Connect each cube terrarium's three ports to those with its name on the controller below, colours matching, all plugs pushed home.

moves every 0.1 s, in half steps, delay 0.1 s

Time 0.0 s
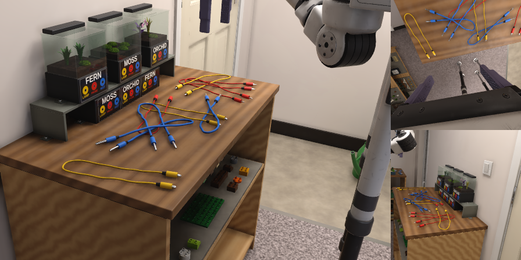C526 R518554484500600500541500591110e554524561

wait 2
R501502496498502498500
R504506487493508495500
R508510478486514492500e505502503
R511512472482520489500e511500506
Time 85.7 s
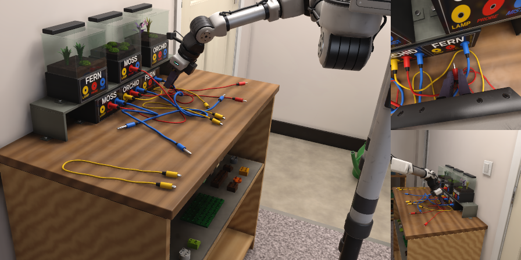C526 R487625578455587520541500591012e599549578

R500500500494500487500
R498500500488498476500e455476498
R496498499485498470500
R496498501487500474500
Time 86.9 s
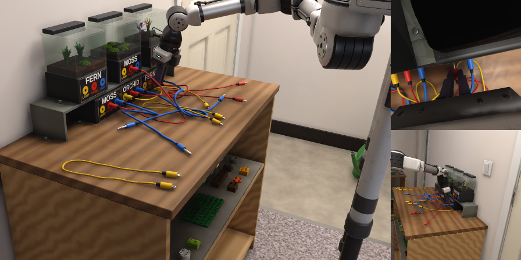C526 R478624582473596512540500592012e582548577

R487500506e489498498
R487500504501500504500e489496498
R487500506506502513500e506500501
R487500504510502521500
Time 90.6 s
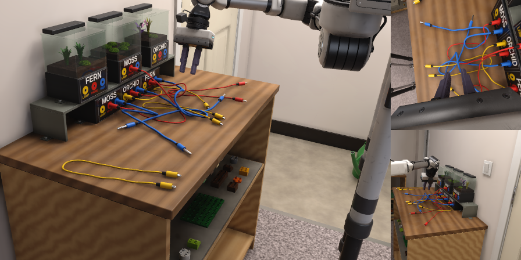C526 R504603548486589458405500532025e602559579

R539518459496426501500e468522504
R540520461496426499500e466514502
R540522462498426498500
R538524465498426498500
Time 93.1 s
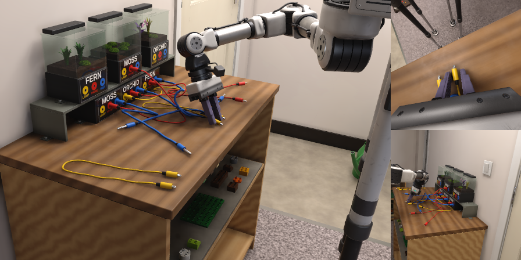C526 R526632525535590474440500420015e586566579

hold
R500496500
R500480500e500484502
R498458500500504500500
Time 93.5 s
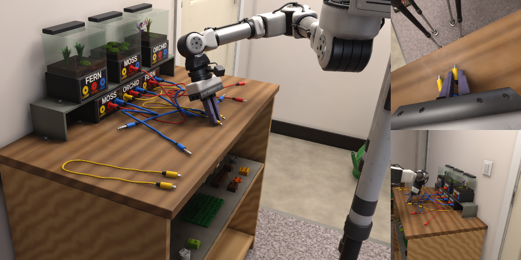C526 R526632525535590474440500420011e586566579

R489434508500516500500
R479420518498532498500e520460500
R470428528498552498500e526466499
R463444533498566498500e536470500
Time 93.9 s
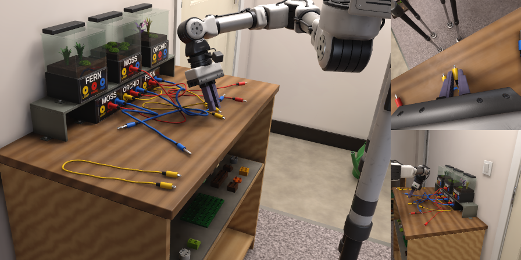C526 R524620527532590470432500427011e588560579

R461458533498574498500e538482499
R459466534496576499500e542484499
R460468536496576499500e544486498
R458470538498578500500e538482495
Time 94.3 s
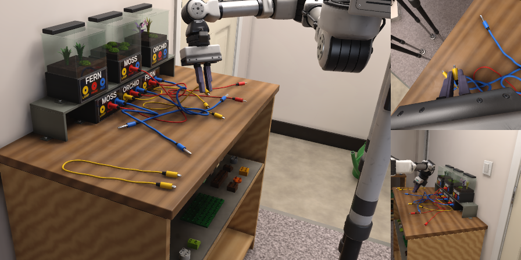C526 R516611533515589457406500467011e595555579

R458470538498578500500e542480495
R458472540498578500500e537478493
R457474542496576503500e533474492
R455478546498576502500e529470491
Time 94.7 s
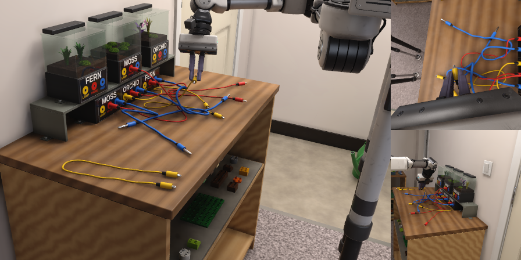C526 R508605541491588453402500520011e603551578

R456484548498576502500e525466490
R454490551498578502500e518462489
R454498553498578502500e512456488
R456504552498578502500e504452487
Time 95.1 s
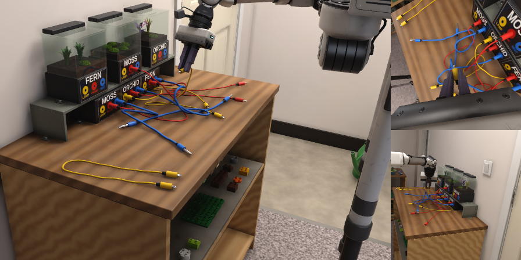C526 R498601550467587463426500567011e608544576

R458512552499578504500e496450487
R461518554501578504500e488466492
R464526551501576504500e484494501
R468534546501576504500e477514508
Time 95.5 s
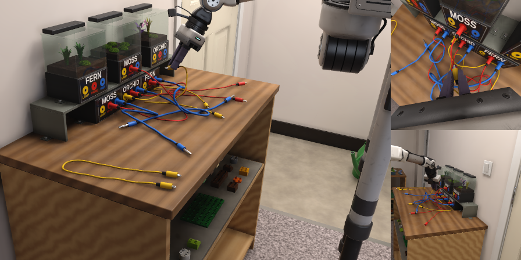C526 R490603561450585485470500596011e607536574

R476548537501576504500e467506506
R485558529501574504500e456498504
R493566517501560504500
R498566511502544502500
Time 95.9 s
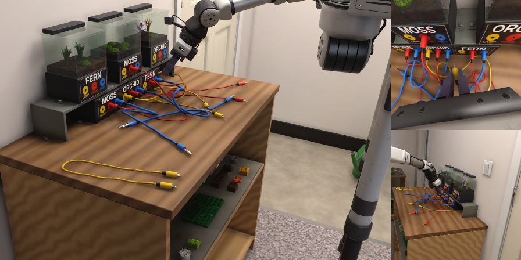C526 R485612568447584511521500598011e601537575

R501558506500524500500
R500544502500510500500
R496526503
R490508504
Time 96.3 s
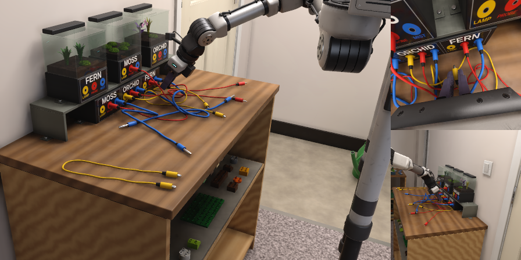C526 R484624570450584522540500591011e596543577

R493500505
Re496494499
hold
hold
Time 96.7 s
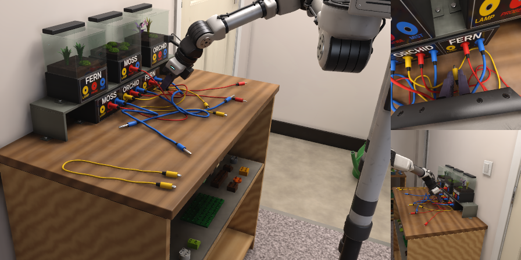C526 R483625570450584522540500591011e594544577

hold
R485502507500502500500
R468502512
R458502516
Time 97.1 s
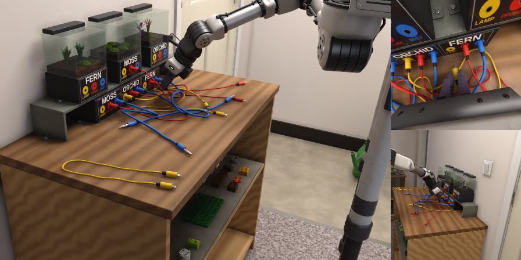C526 R481625571450584522541500591011e594544577

R460500517e467504500
R470498515e473500499
R478498512
R483500509
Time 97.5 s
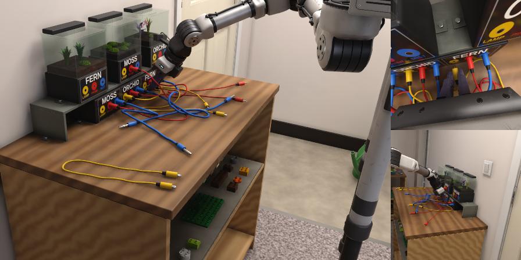C526 R474625574450584522541500591011e587545577

R485500507
R485500507
R483498509
R481500507
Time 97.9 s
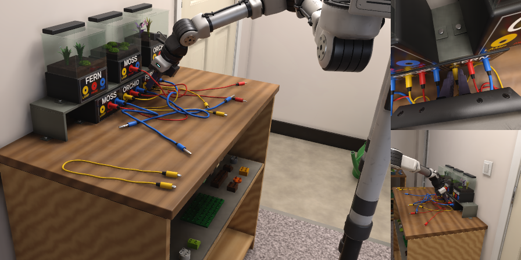C526 R472625575451584522541500591011e584546577

R479500508
R483500507
R487500504
R494500501
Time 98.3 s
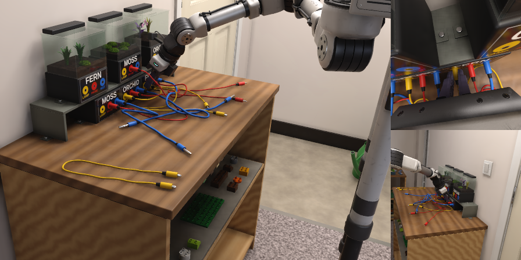C526 R471625576452585522541500591011e583546577

R500500498
R502500498
hold
hold
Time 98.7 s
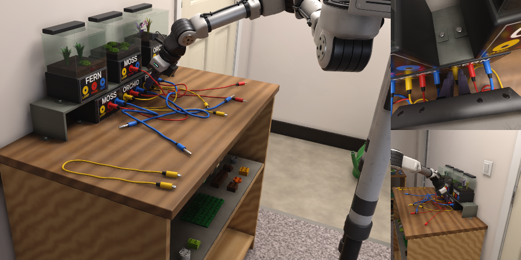C526 R471625576451584523541500591011e584547577

R500500498500500500513
hold
hold
R502500498
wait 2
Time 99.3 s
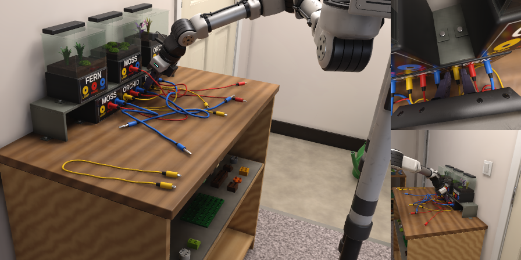C526 R471625575450584523541500591024e584547577

R502496500
R510484496e508482497
R519466491500498500500e519468495
R524440488500486500500e539458493
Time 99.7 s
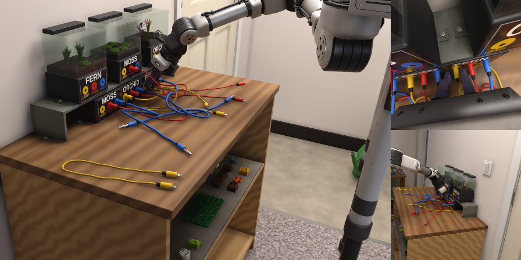C526 R472623575450584523541500591024e584546577

R524422484500468498500e549458491
R524424484500448498500e558474494
R527442479497432496500
R539466477497424496500
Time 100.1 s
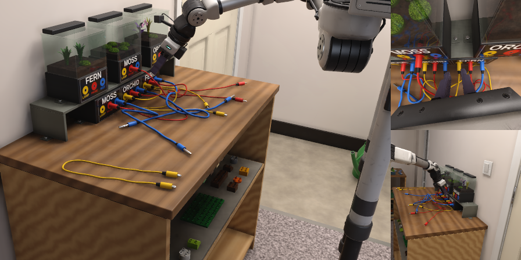C526 R477609572447584510517499599024e593538576

R548484475499420496500
R556498474500420498500e544562508
R560504473500420498500
R560510473501422496500
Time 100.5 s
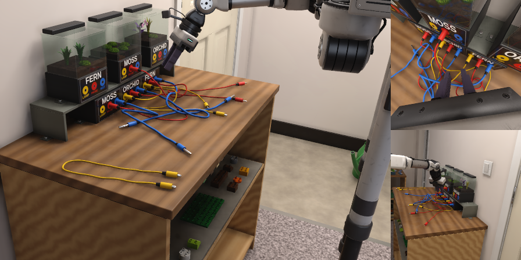C526 R487606567451585481465500594024e604548577

R560514473501422496500
R561516477502422498500e503540504
R563518479502420498500e498530502
R563520479504420497500e488518502
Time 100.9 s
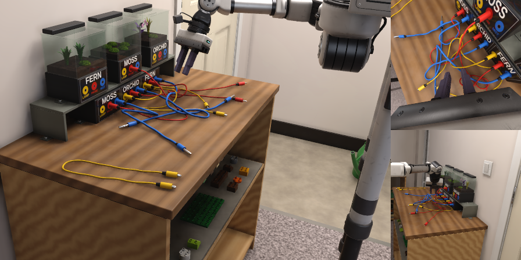C526 R499608562469586461422500562024e607558578

R561526479504422497500e486522502
R558526484504424499500e486516502
R558530486502426500500e486514502
R552540487502438498500
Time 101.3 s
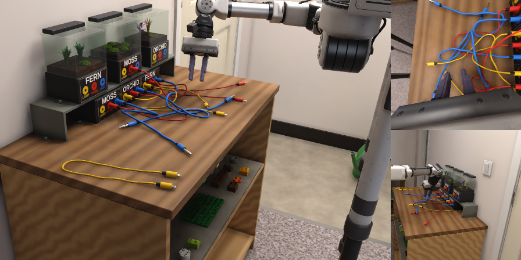C526 R512613559493588453401499514024e606562579

R541546489502452500500
R527544493502472500500
R516536497502488500500
R506522499
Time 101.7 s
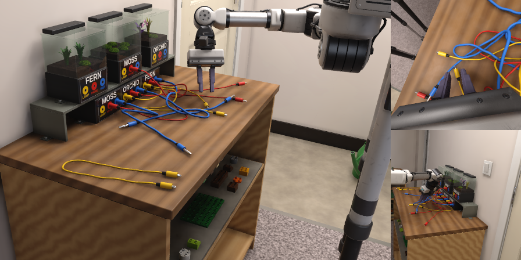C526 R519622557507588454401500485024e605567579

R500510500500500500500
hold
hold
hold
R498514498496494499500
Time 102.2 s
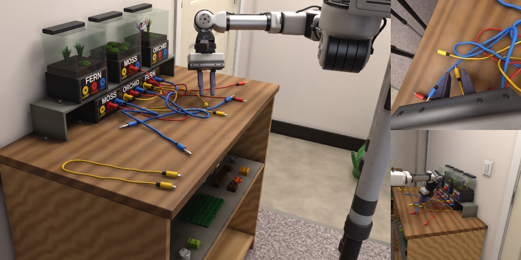C526 R519624557507588454401500484024e605568579

R497528496492490499500e482516501
R497536496492492499500e486518500
R500534498
R500528500
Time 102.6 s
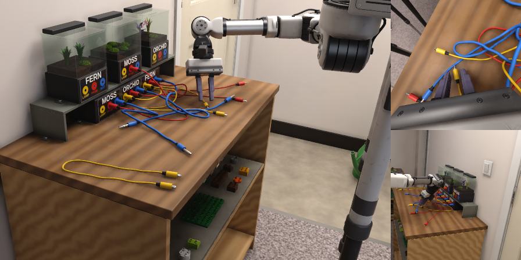C526 R519629557510586451402500480024e603571579

R500520500500500500476
hold
hold
hold
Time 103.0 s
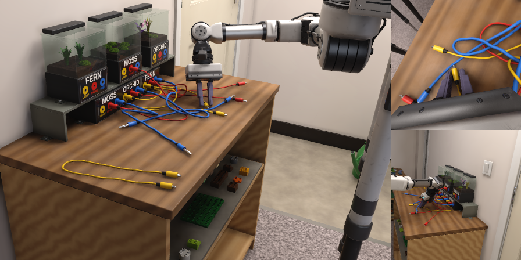C526 R519632557510586450402500479013e602573579

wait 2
R500498500
R498482500
R498464500500502500500
R491446506500520500500e510474500
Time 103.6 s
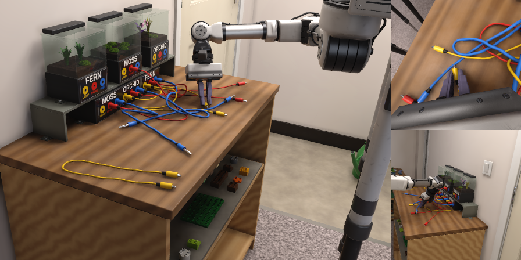C526 R519631557510586450402500480011e602573579

R484438513500540500500e524464500
R479444518500560500500
R475458521500570500500
R474466523500576500500e547480492
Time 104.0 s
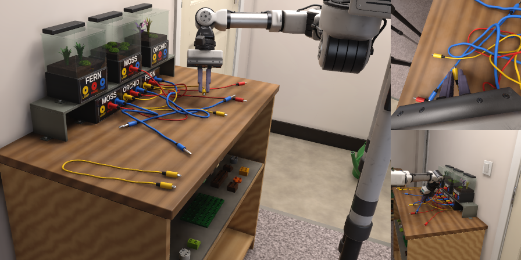C526 R516620559498586450400500503011e607567579

R472470525500576500500e545476492
R472472527500576500500e543474490
R471474530500578500500e539468489
R473476529502578500500e532458488
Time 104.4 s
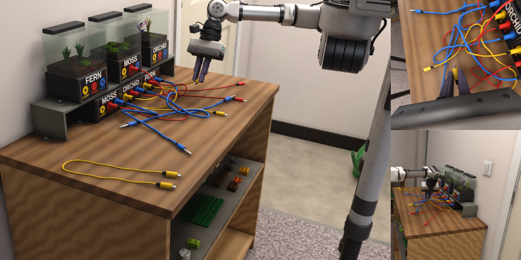C526 R511614563473586457415500553011e615563577

R473476531502576500500e525454490
R471472533500576500500e519448491
R474476535500578500500e506436491
R474482535500578500500e496428489
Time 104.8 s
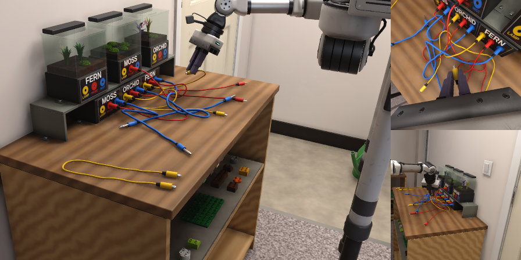C526 R505608570456587477454500589011e620554575

R472480537502576500500e482420489
R472484537500576500500e468424489
R472484537500574500500e463458498
R470490536500564500500e458482505
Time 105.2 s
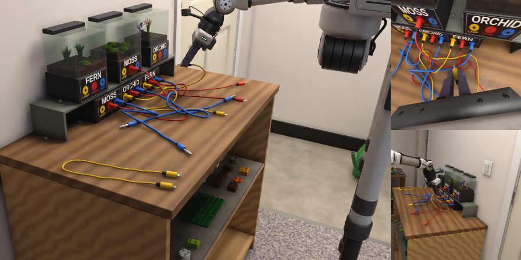C526 R499605577450587502505500600011e617539573

R467494534500550502500e452488506
R468504528500532500500
R473508519
R478508514500504500500
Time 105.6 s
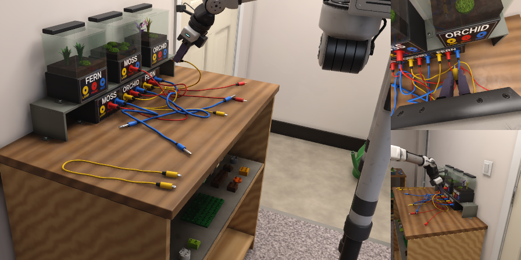C526 R493604583454587519539500592011e608536574

R485504509
R492500503
hold
hold
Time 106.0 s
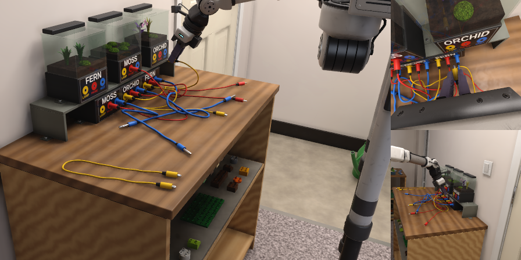C526 R490605585454587520541500591011e605537575

R485500507502502502500
R468500514503502504500
R458500517
R463500519e464504504
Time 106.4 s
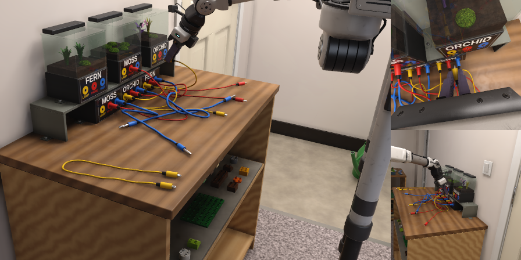C526 R486605587453586521542500591011e602538575

R470498515
R478498512502500502500
R483500509
R485500507
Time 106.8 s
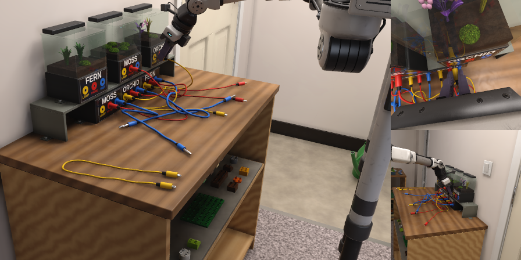C526 R480605589453585522542500591011e597539576

R485500507
R485500507
R481500507
R479500508
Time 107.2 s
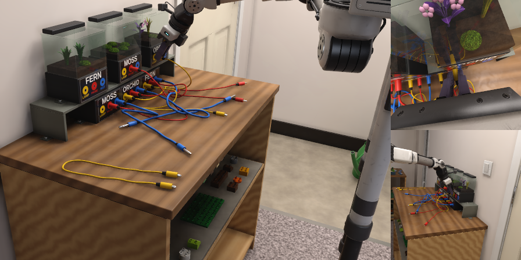C526 R478604590453586522542500591011e594539576

R483500507
R487500504
R494500503
R500500498
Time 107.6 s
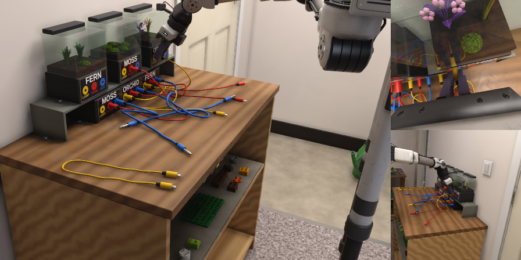C526 R477605591454586521542500591011e593540576

R502500498
hold
hold
R500500498498500500513
hold
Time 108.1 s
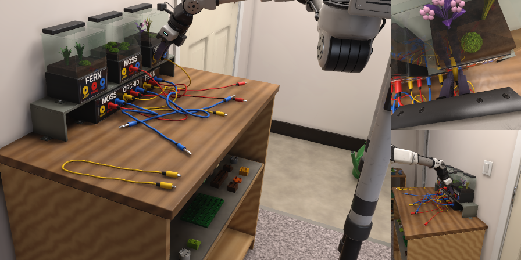C526 R477605591453585522542500591011e594540576

hold
hold
hold
hold
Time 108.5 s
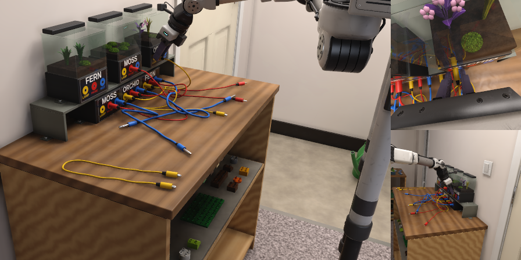C526 R477605590453585521542500591024e594540576

R502498500
R509484494e509480494
R519470482502498500500e521474492
R526464451502492500500e527468489
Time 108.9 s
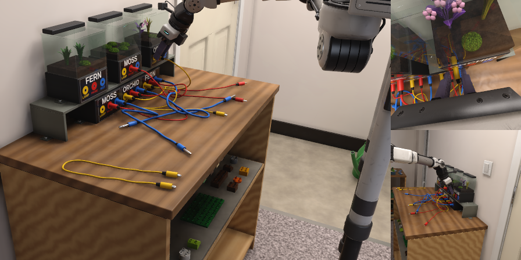C526 R478603590453585521542500591024e594539576

R524472419500484500500e532494496
R519484401498468500500e533524504
R515494400498452498500
R512500407500440498500
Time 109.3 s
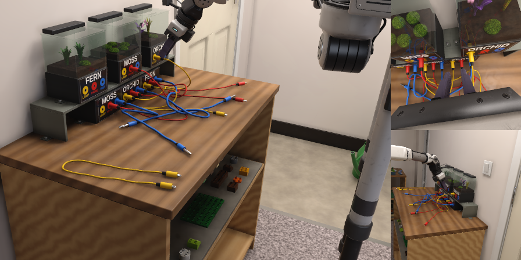C526 R483598574450585514527500596024e601538575

R508500409500434500500
R509502415498432500500
R512504417498432498500e499538508
R512504417500432498500
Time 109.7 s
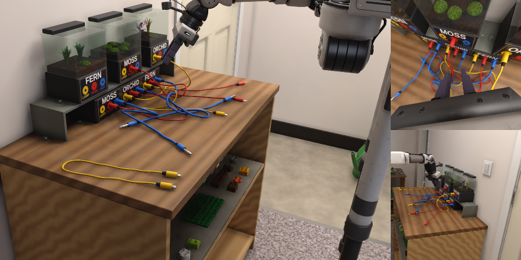C526 R486598556449585491483500599024e604546577

R512504417500432500500
R514508416498432500500
R514510418498432500500e465538506
R514512420500432500500e460528505
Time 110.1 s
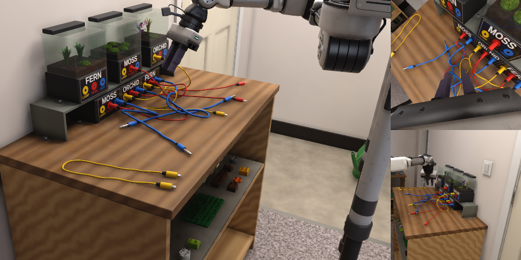C526 R489599540458585469440500580024e601554579

R517514422500432500500
R517518422500432498500
R517518424500434498500
R517520426500434500500e437524497
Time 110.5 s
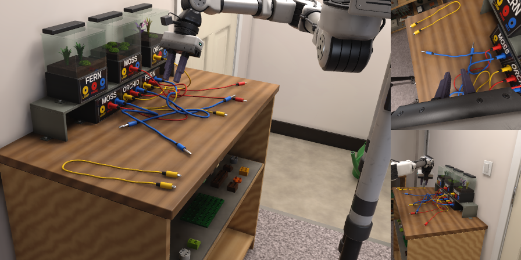C526 R492602524477586454410500544024e592561579

R518522428500434500500e434516495
R518524428500432500500e427518490
R518526430500432500500e425518487
R518526432500434500500
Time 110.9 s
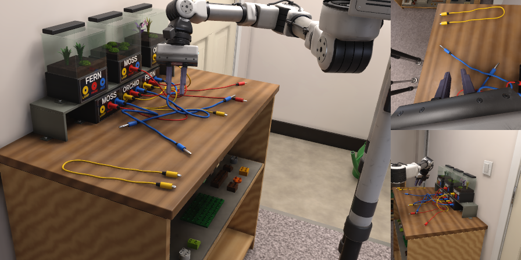C526 R496607509500586449400500499024e579565578

R519528434500434498500
R516536430500438498500e416520472
R516540428500444500500e424518471
R515546432500458500500e438522472
